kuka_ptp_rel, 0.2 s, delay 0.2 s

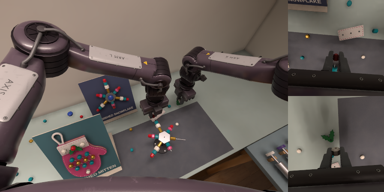R joints 86 26 -114 70 -64 5 19, 559 -183 872, 0 0 -100, -90 -44 0, 19. L joints 94 2 -116 86 -65 6 19, 444 -32 915, 0 0 -100, 42 -91 0, 13. Torso joints 807. Base. Head 2 54. Camera 130 0 1507, 58 2 -82, 3 -100 0

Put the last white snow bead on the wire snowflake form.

R: PTP_REL {A1 -0.01, A2 -0.03, A3 0.00, A4 -0.05, A5 0.00, A6 0.02, A7 -0.02}
R: GRIP(0.3)
L: PTP_REL {A1 -0.13, A2 -0.24, A3 0.33, A4 0.86, A5 -0.23, A6 -0.49, A7 1.02}
L: GRIP(0.3)
